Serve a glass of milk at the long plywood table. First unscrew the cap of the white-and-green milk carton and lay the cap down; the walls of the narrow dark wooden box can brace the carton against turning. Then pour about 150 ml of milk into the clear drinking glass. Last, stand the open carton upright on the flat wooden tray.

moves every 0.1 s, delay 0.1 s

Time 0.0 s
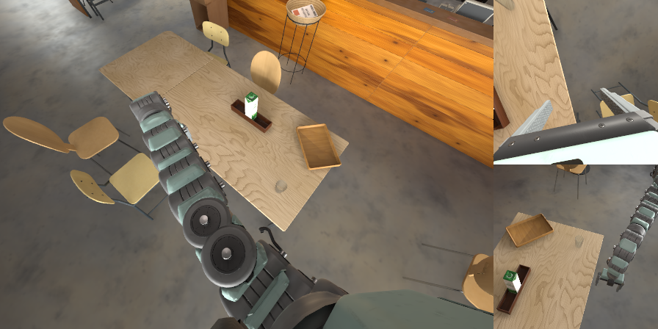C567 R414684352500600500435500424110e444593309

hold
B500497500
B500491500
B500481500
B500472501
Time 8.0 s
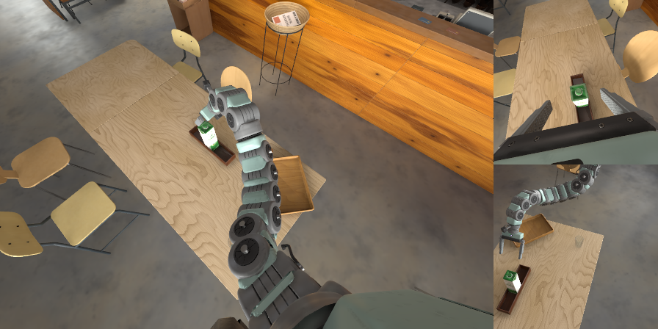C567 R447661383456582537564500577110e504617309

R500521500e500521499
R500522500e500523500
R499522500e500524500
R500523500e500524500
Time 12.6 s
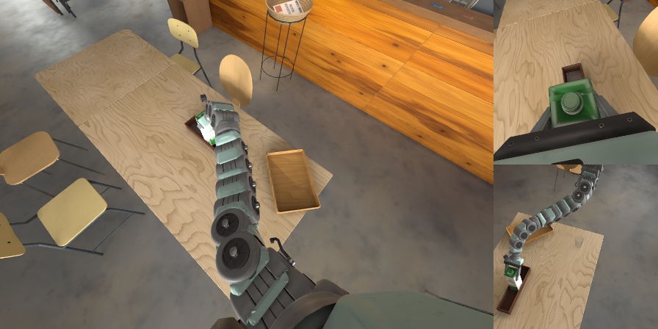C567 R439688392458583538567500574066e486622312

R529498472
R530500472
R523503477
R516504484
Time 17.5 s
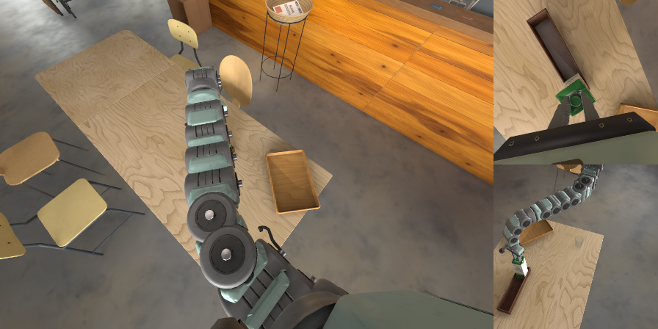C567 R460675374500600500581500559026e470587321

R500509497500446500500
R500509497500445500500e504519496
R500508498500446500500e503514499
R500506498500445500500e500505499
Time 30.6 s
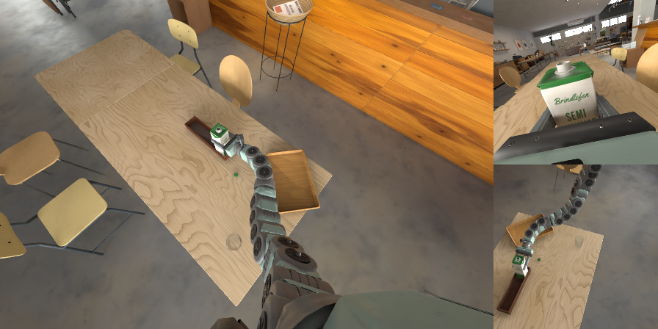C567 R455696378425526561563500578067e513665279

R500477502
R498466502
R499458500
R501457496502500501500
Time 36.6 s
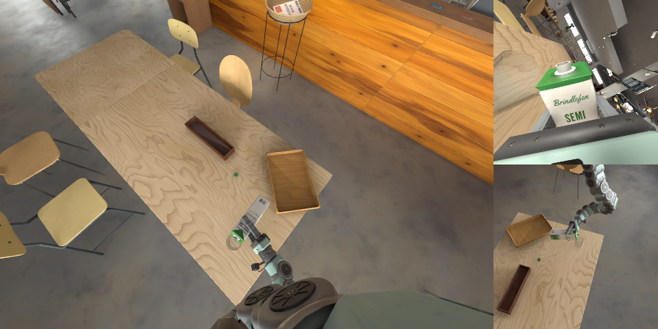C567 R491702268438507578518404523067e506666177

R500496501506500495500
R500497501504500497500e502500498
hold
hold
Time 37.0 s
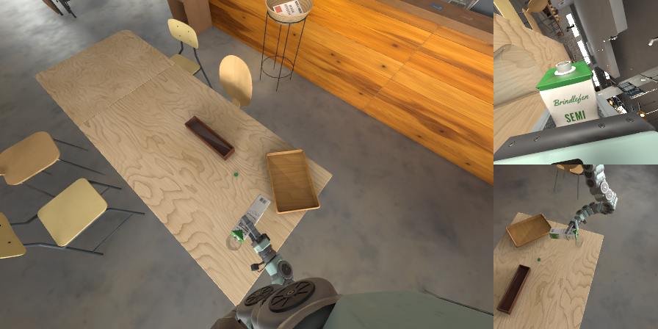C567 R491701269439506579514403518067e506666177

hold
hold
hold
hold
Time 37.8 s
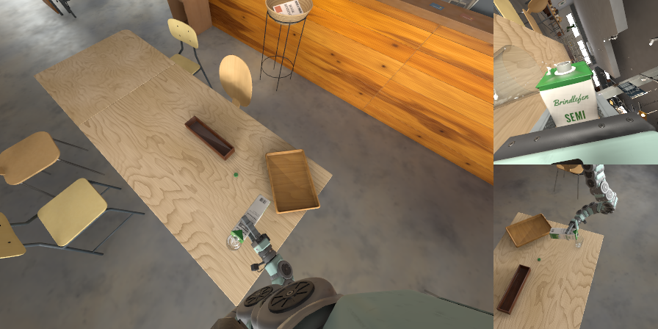C567 R491701269439506579514403518067e506666177

hold
hold
hold
R500497500503500498500
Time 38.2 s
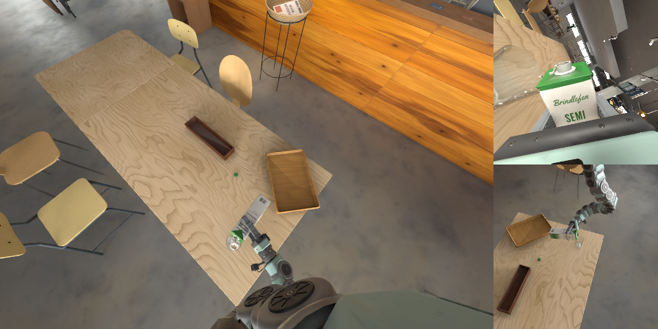C567 R491701269439506579514403518067e506666177

R500497501504500497500
R500497501505500496500
R500496501505500496500
R500496500504500496500
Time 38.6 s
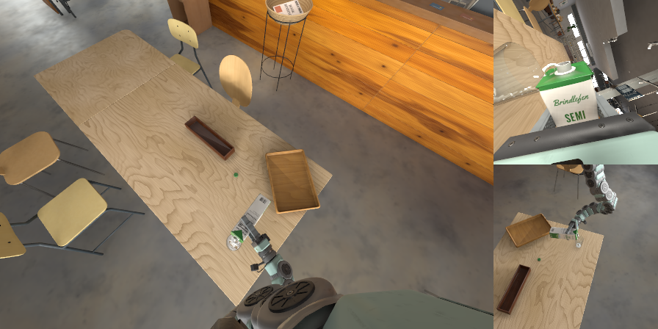C567 R491701269439504579510401513067e506666177

R500496500504500497500
hold
R500498501502500499500
R500499501
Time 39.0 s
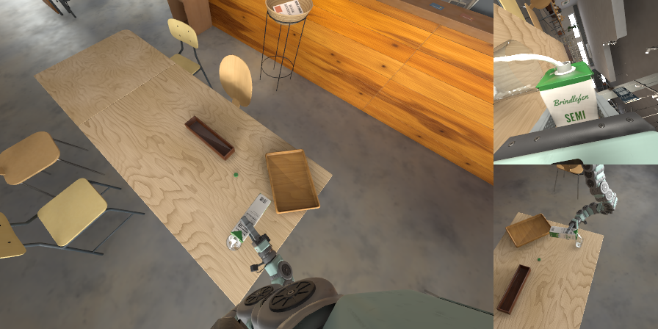C567 R491700269439503579508401510067e506666177

hold
hold
hold
hold
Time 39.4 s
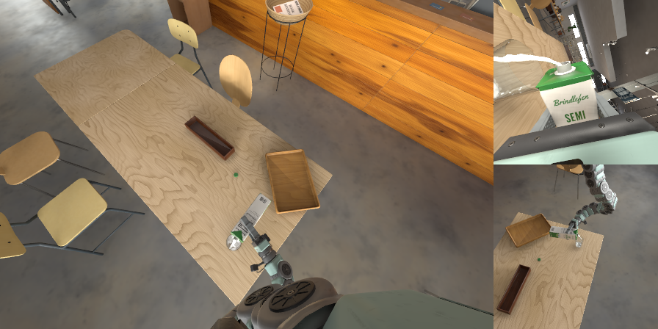C567 R491700269439503579508401510067e506666177

hold
hold
hold
hold
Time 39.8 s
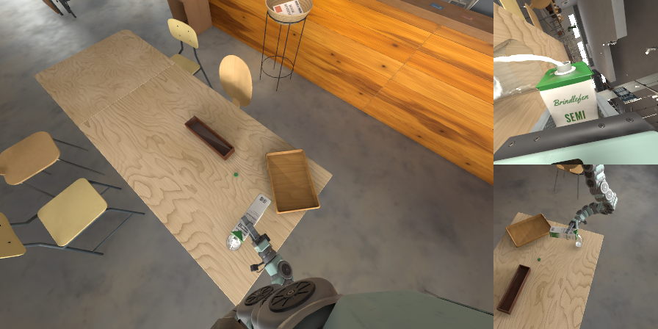C567 R491700269439503579508401510067e506666177

hold
hold
hold
hold
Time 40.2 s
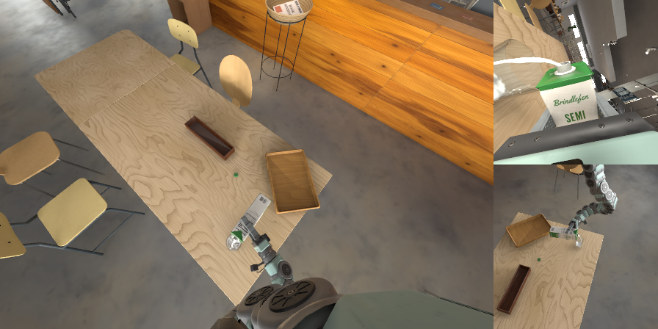C567 R491700269439503579508401510067e506666177

hold
hold
hold
hold
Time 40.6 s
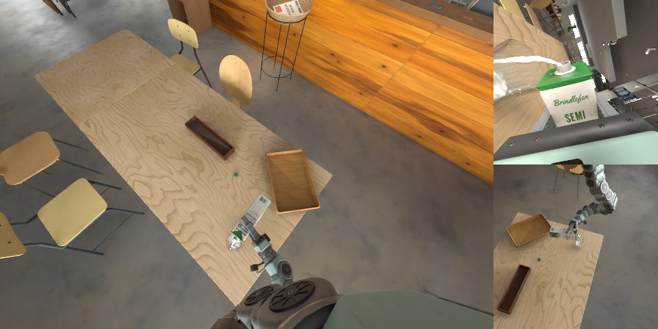C567 R491700269439503579508401510067e506666177

hold
hold
hold
hold
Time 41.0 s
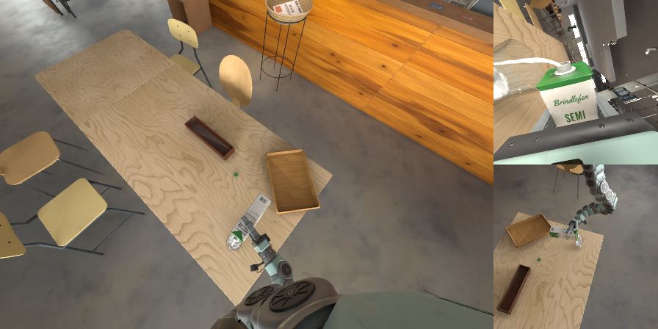C567 R491700269439503579508401510067e506666177

hold
hold
hold
hold
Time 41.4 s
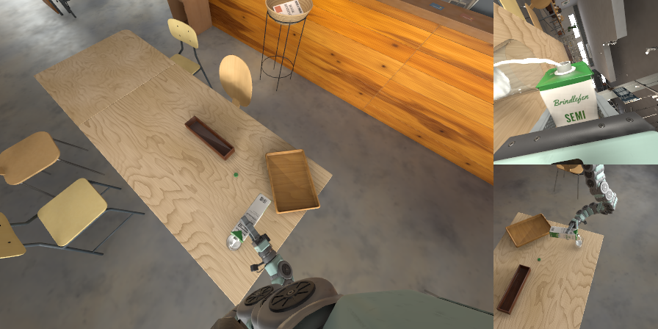C567 R491700269439503579508401510067e506666177

hold
hold
hold
hold
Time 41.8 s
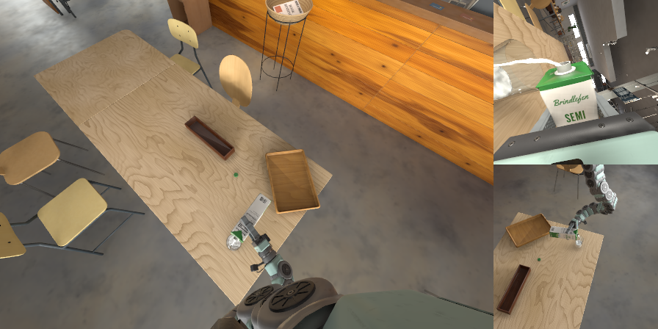C567 R491700269439503579508401510067e506666177

hold
hold
hold
hold
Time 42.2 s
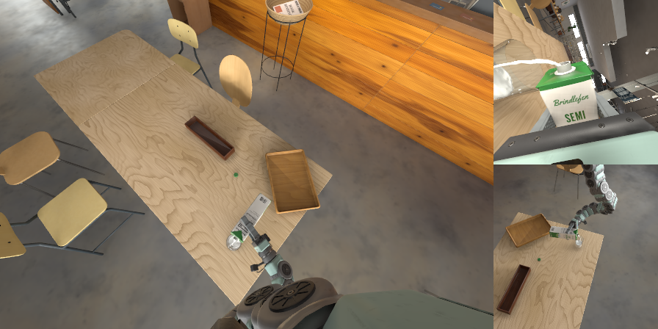C567 R491700269439503579508401510067e506666177

hold
hold
hold
hold
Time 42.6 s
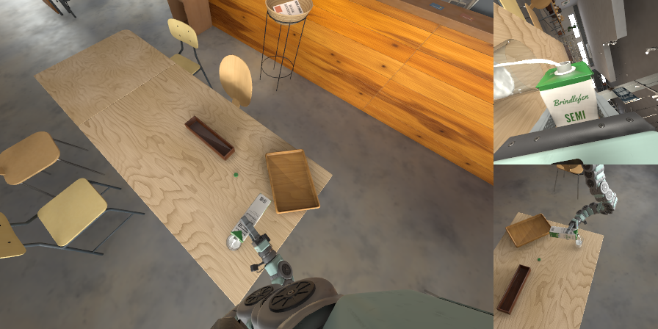C567 R491700269439503579508401510067e506666177

hold
hold
hold
hold
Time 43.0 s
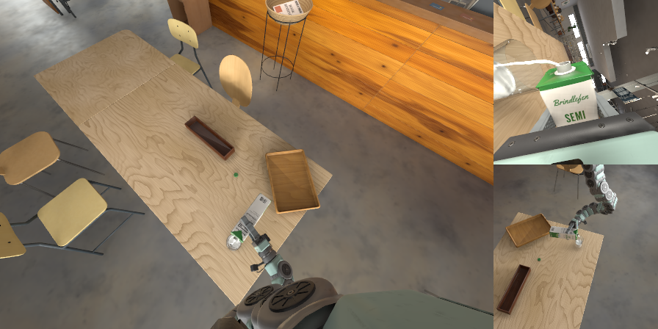C567 R491700269439503579508401510067e506666177

hold
hold
hold
hold
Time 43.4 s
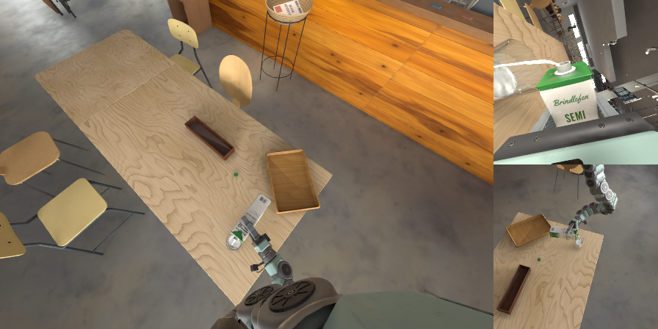C567 R491700269439503579508401510067e506666177

hold
hold
hold
hold
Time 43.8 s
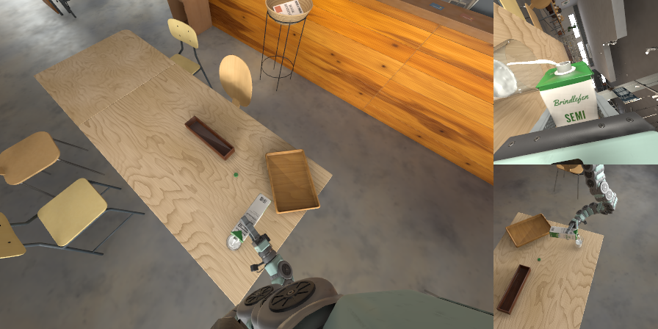C567 R491700269439503579508401510067e506666177

hold
hold
hold
hold
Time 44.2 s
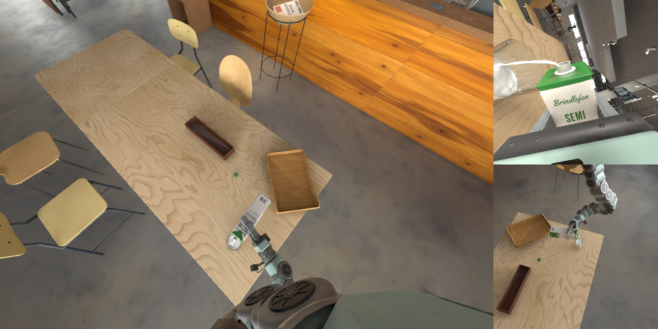C567 R491700269439503579508401510067e506666177

hold
hold
hold
R500498500502500499500
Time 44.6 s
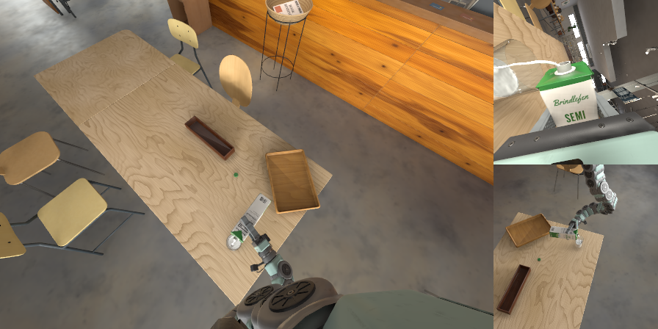C567 R491700269439503579508401510067e506666177

R500498500502500498500
R500498501502500498500
R500498501502500498500e503498497
Re504499497
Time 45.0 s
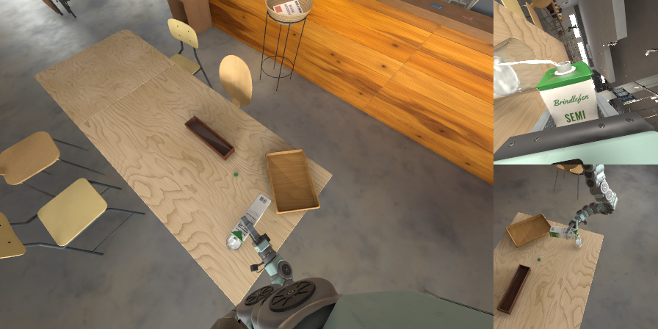C567 R491700269439503579506401508067e506666177

hold
R499498500
hold
hold
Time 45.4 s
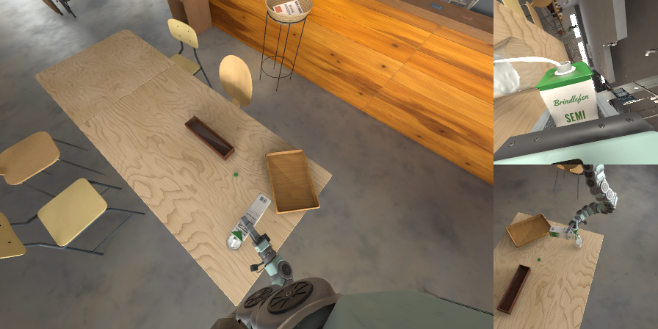C567 R491700269439503579506400508067e507666177

hold
hold
hold
hold
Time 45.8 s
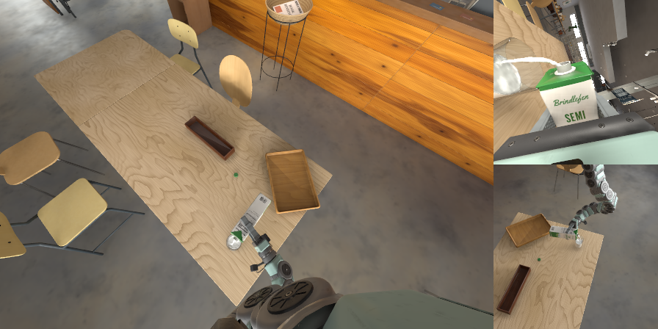C567 R491699269439503579506400508067e507666177

hold
hold
hold
hold
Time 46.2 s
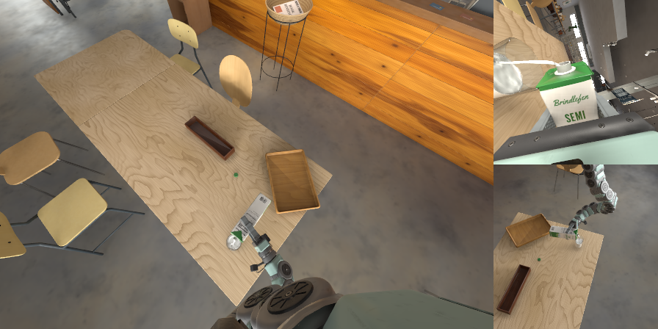C567 R491699269439503579506400508067e507666177

R500502500497500503500
R500505500492500507500
R499506499490500508500
R499505499490500508500
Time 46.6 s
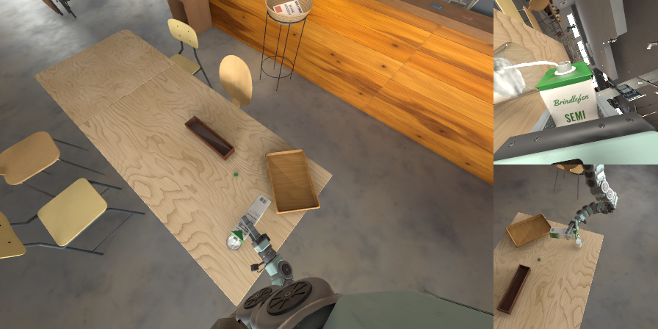C567 R491701269439505579513402516067e507666176

R499505499490500508500
R499504499490500507500
R499502499495501504500
hold
